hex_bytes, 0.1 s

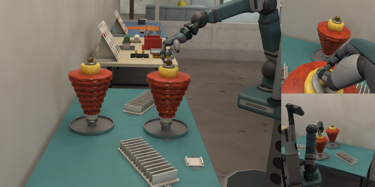R 133 325 1457, -11 89 -45, -97 -1 23, 0, tips 27 45 119, 16 65 125, 7 45 63. Base. Camera 665, 1 31 95, 100 -2 0

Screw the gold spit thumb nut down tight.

800800800800800800B407CA7A780480081A80080080D82A800800800
